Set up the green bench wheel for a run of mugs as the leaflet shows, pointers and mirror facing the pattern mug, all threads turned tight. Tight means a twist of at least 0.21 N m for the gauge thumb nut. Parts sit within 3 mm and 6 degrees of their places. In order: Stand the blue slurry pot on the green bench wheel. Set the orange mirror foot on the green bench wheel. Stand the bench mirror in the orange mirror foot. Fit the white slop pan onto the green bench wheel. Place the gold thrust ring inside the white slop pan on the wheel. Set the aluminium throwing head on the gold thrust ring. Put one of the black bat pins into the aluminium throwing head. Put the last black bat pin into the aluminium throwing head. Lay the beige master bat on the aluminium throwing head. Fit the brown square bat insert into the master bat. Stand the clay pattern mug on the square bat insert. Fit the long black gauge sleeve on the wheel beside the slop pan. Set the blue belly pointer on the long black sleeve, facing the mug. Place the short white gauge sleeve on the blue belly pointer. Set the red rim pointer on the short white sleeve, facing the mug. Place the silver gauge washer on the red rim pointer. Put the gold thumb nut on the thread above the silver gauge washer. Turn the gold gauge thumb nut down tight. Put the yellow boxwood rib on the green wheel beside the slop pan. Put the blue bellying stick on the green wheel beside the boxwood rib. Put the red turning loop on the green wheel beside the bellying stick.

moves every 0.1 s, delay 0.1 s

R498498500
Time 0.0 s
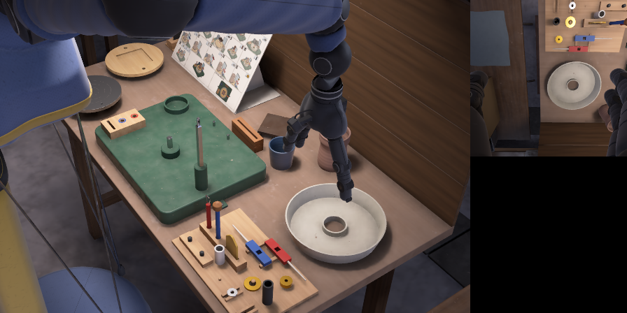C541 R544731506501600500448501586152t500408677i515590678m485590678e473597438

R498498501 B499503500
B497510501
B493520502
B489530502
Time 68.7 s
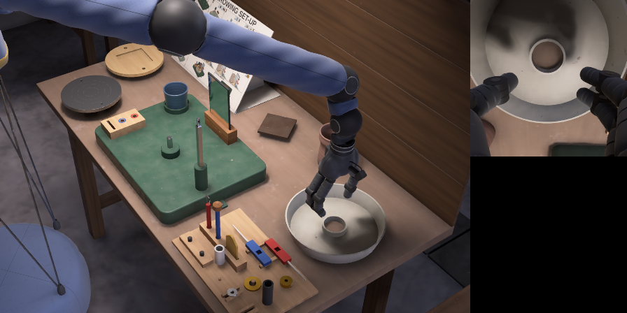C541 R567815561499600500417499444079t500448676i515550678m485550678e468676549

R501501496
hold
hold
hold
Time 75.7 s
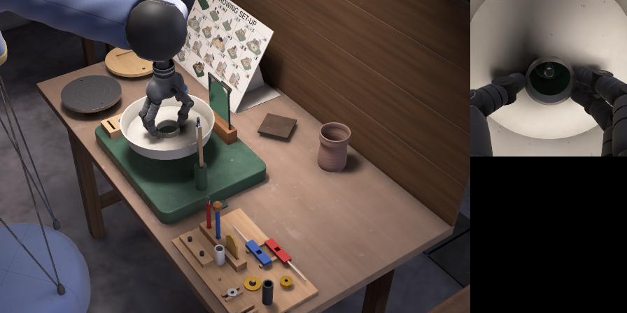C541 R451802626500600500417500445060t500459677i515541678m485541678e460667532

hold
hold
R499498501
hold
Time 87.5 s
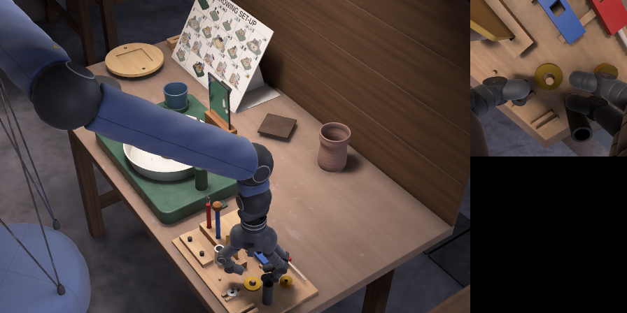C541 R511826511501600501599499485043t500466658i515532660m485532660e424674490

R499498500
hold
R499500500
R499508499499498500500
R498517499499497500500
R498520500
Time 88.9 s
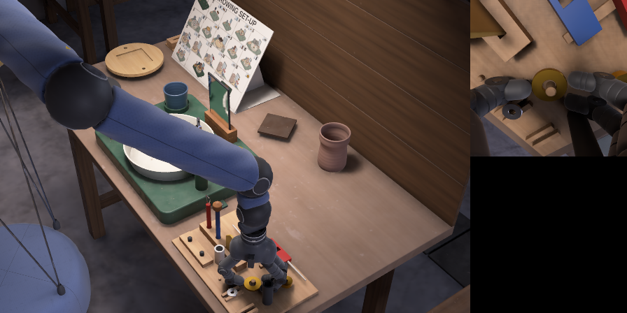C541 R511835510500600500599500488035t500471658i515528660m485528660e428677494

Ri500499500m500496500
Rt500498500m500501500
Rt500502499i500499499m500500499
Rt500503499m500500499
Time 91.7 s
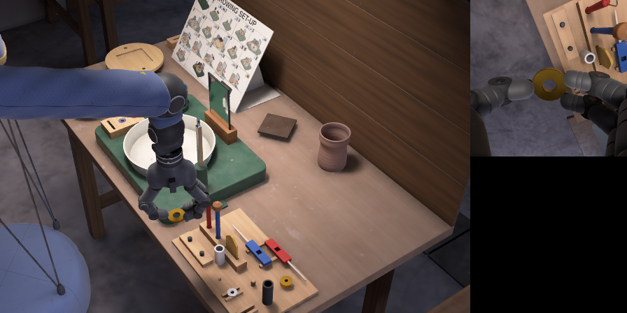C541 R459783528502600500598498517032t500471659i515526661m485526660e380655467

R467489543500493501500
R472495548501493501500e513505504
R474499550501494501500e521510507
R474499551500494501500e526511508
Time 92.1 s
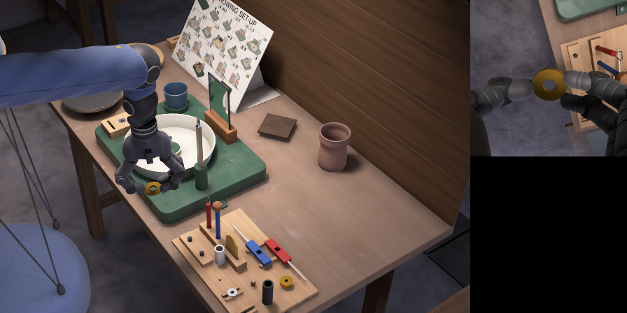C541 R446781548502600500596498527032t500471659i515526661m485526660e384656468

R474500551500493501500
R477501551501493501500
R483505552501494501500
R490509553500494501500
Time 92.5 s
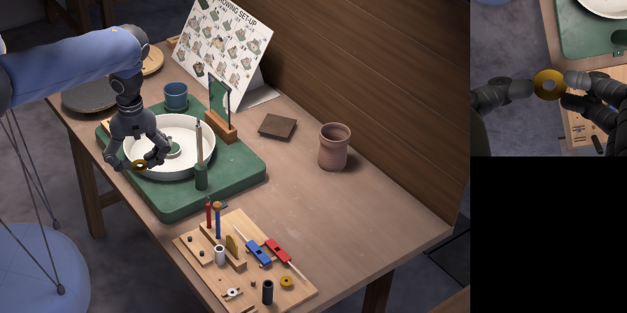C541 R437782567502600501594498535032t500471659i515526661m485526660e401661475

R500515552500493500500
R509519550501493500500
R513521548501493500500
R513521548501494500500
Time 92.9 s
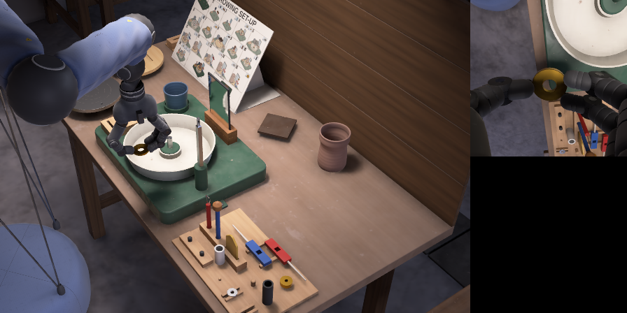C541 R439789589501600501590498544032t500471659i515526661m485526660e425671491

R513521548500494500500
R514521548500494500500m500495498e542521542
R514521548501493499500
R514520546501493499500
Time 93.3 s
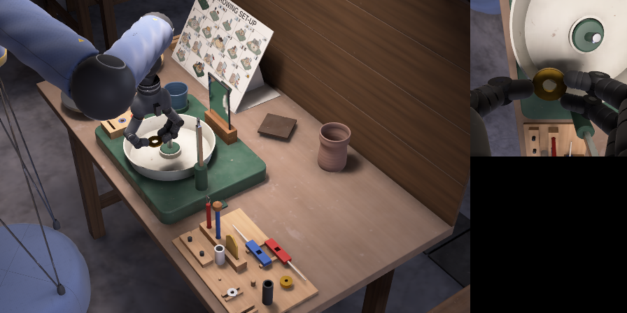C541 R447801612501600501584499554032t500471659i515526661m485526660e444682510

R511518539500495499500
R509513531500496499500
R504506517
hold
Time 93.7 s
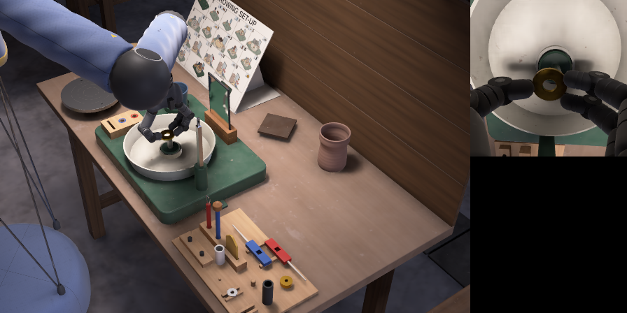C541 R451807625501600501581499559032t500471659i515526661m485526660e453688523

R497498500
R498498500501500500500
hold
hold
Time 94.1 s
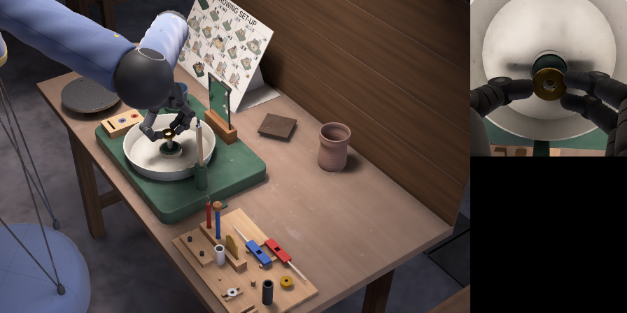C541 R451807625501600502581498559032t500471659i515526661m485526660e453688523

R499501500498500501500
R500503500496500502500
R500503501496500502500
R500502500
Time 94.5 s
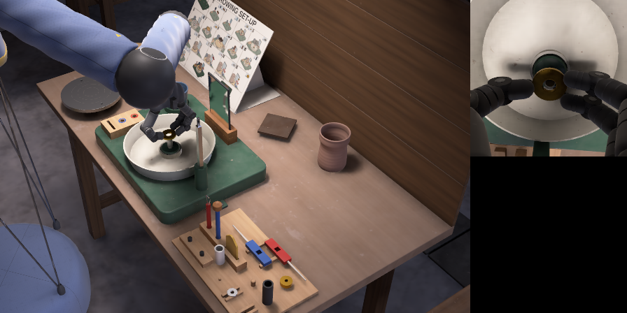C541 R451808625499600498581502559032t500471659i515526661m485526660e455689526

R498503500
R498504500
R499509501
R499515501
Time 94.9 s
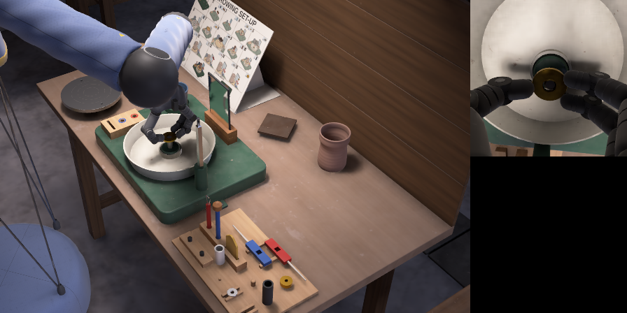C541 R451811625498600497581503559032t500471659i515526661m485526660e455691527

R499517500
R499515500e499504499
R498508500e499501499
Re499499498
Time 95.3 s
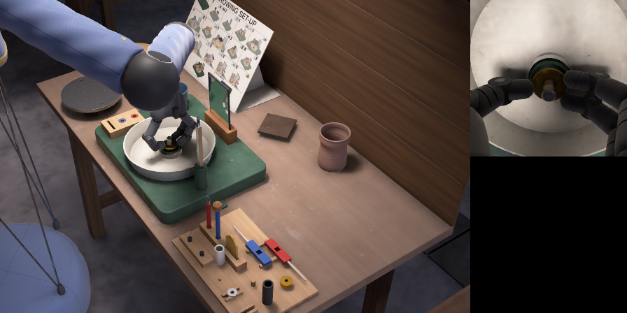C541 R451818625498600497581503559032t500471659i515526661m485526660e456693529

hold
hold
R499499500t500504498i500496499m500496498
Rt500501499i500499499m500499499
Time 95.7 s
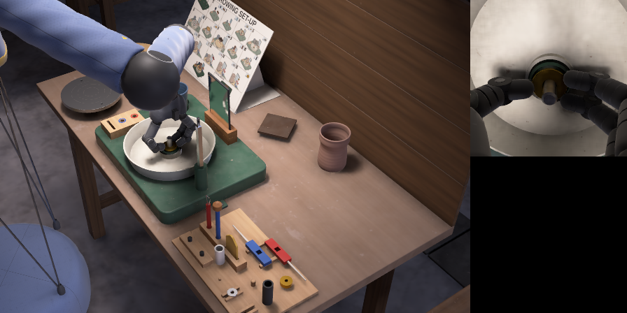C541 R451818625498600497581503559032t500471659i515526661m485526660e456693529

Rt500499500i500501500m500501500
Rt500498500i500503500m500502500
Rt500496500i500504500m500504500
Rt500494500i500507500m500507500
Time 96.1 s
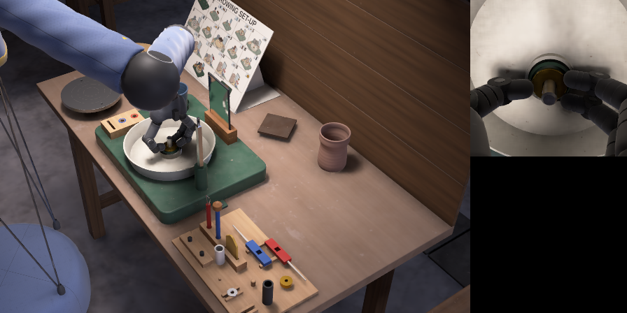C541 R451818625498600497581503559034t500470659i515528661m485527660e455693529

Ri500505500
Rt500498500
R499497501t500497502i500505504m500506504
R499488501t500494509i500513516m500513516
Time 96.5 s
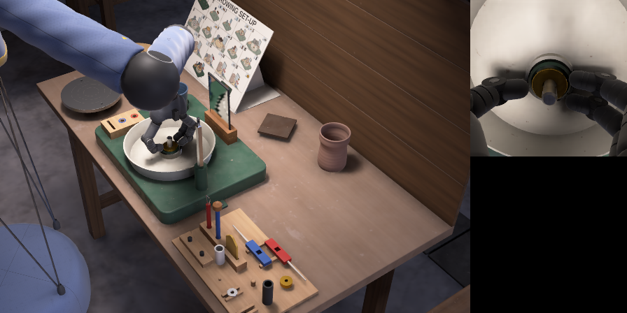C541 R451818625498600497581503559045t500465659i515533661m485533660e455693529

R499477500t500481517i500520517m500521517
R498467500t500473515i500519511m500519511
R498462500t500469509i500519503m500520504
R499466501t500471502i500526501m500526501e501481496
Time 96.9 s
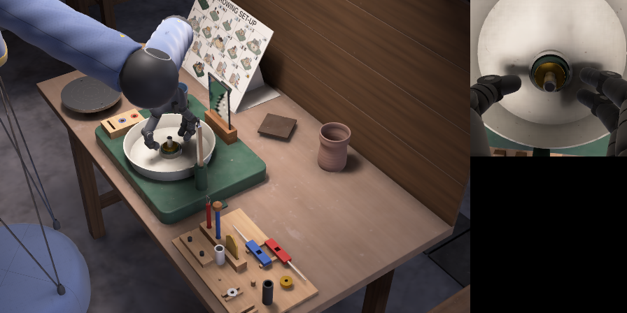C541 R451808625499600498581502559088t500443676i515554677m485554677e455688526

R499475501t500475500i500532501m500531501e503479499
R499486501t500479499i500521502m500521502e502487501
Rt500488500
Rt500494500i500506500m500506500
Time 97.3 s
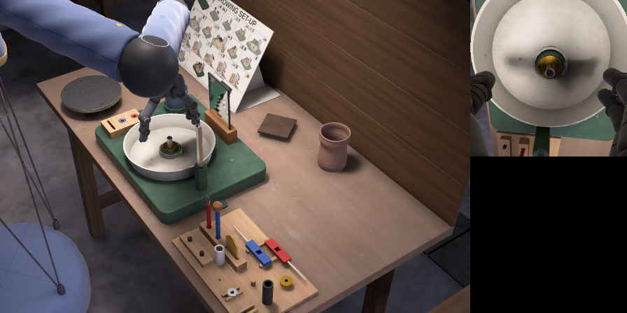C541 R451799625498600497581503559152t500410677i515585679m485586679e456682526

Rt500498500i500505499
R499498500m500504499 B499501500
B495505500
B488512500
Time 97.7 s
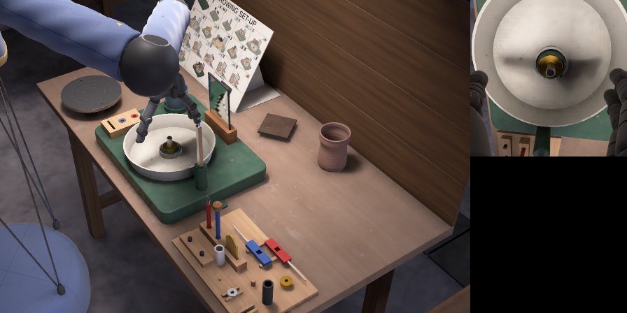C541 R451800625498600497581503559152t500408677i515590678m485590678e455682526

B480520500
B472527500
B464534500
B459540500
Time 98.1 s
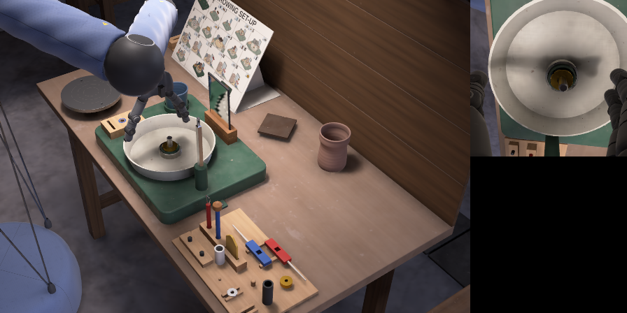C541 R434799628498600497581503559152t500408677i515590678m485590678e439682529

B456543500
B453545500
B453546500
B455544500
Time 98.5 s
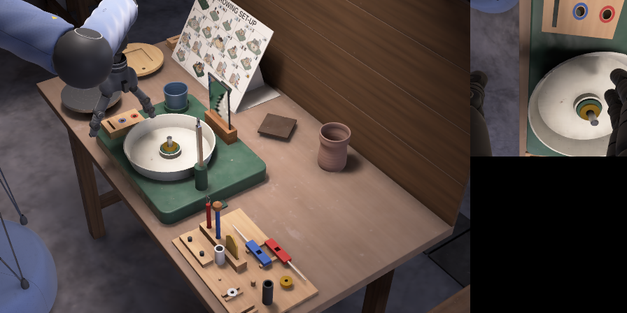C541 R411799633498600497581503559152t500408677i515590678m485590678e412682534

B458540500
B463536501
B469530500
B477522500
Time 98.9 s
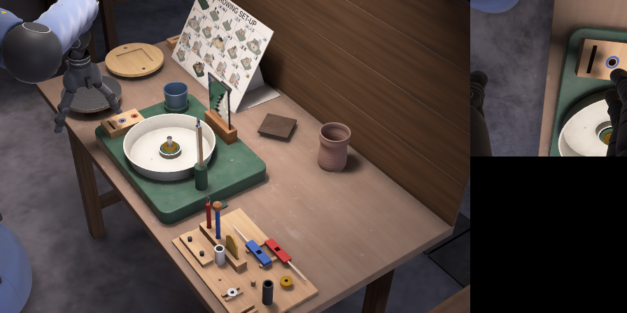C541 R385799637499600497581503559152t500408677i515590678m485590678e390682538

B486514500
hold
hold
hold
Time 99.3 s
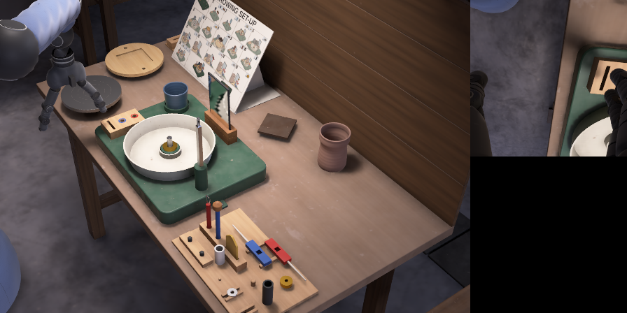C541 R381800638498600497581503559152t500408677i515590678m485590678e385682539

Rt500498499i500502499m500502499
Rt500491494i500510495m500510495
Rt500479486i500520488m500520488
Rt500476482i500523486m500525484
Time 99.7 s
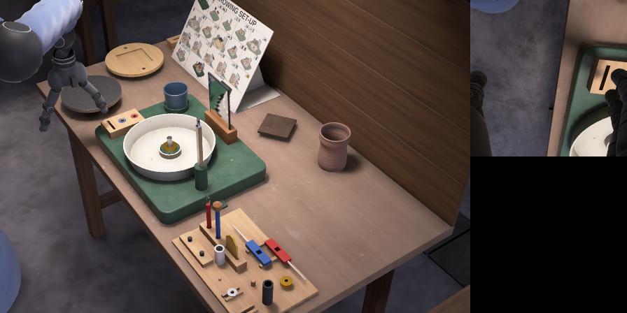C541 R380799638498600497581503559152t500400672i515598674m485598674e385682539

Rt500481485i500520486m500520486
Rm500512491
hold
hold
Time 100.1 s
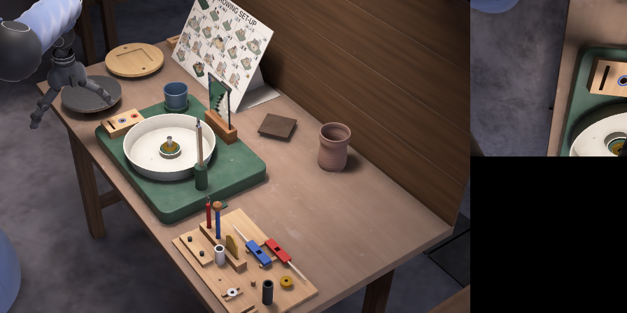C541 R381799638498600497581503559152t500381657i515617661m485617661e385682539

R498498501501500500500t500503503m500499500
R497499503505500502500t500512510i500490506m500490506
R496500505509499505500t500515512i500487508m500487508
R496500507513499507500t500515511i500488508m500488508
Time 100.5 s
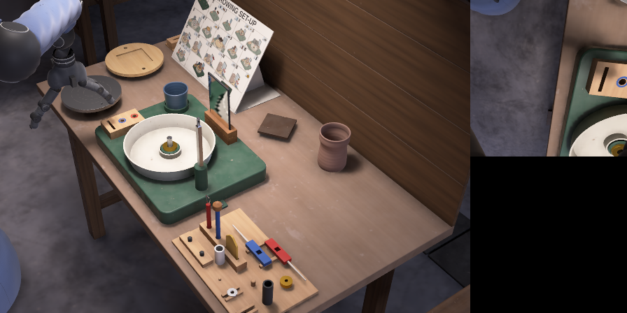C541 R380800639496600502581502559152t500387662i515614663m485614663e382682535

R496499508516499508500t500513509i500490507m500490507
R495499509518500508500t500512507i500488508m500488508
R495499510519501508500t500511506i500488508m500488508
R495500510519501508500t500510504i500488507m500488507
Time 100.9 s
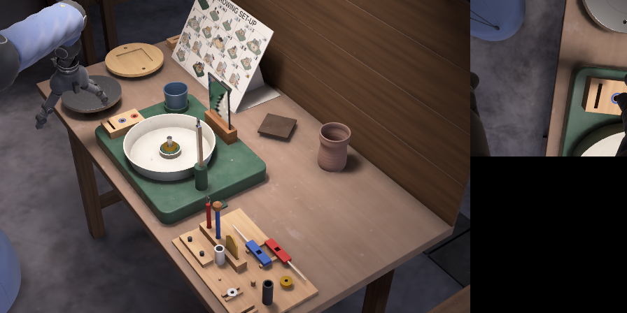C541 R378800643485596524580498560152t500403673i515600672m485600672e373681522

R495500509519502507500i500489504m500489504
R495500509519503507500t500495498i500499500m500499500
R495500509519504507500t500499500i500497501m500497501
R495500509519505506500t500498500i500498501m500498501
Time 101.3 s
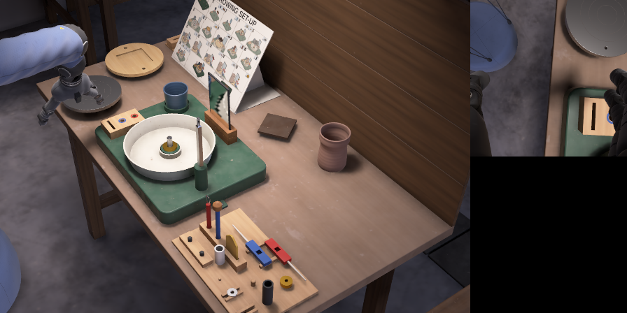C541 R376800649475583550583491556152t500406675i515591677m485591677e365680514

R494501509519506506500t500504501m500496501
R493501510518506506500t500503501m500498501
R494501510518507505500t500506502i500496501m500497501
R494501510518509504500t500501500i500499500m500500499
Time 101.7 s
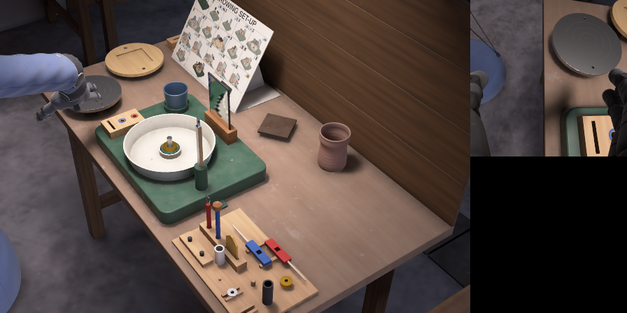C541 R374801653474565571588485545152t500411677i515587678m485587678e360680510

R493501509517510504500t500503501i500498501m500497501
R492501509517511504500t500505502i500496501m500495501
R492501510517512503500t500500499i500501500m500501500
R492502511516513502500
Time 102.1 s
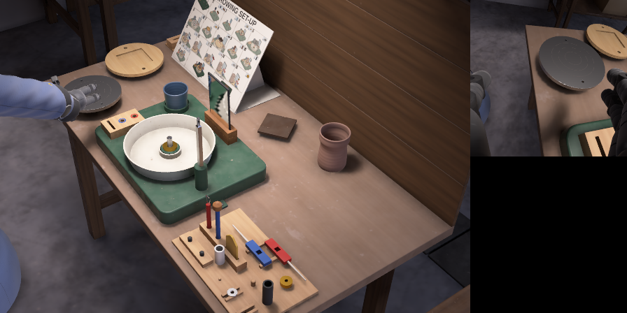C541 R372801658483545588594482528146t500415678i515584679m485583679e359684508

R492502511515514502500t500497498i500503499e504517506
R492502510513515502500e506520510
R492501511513515501500t500499500e505525510
R491501511512516500500
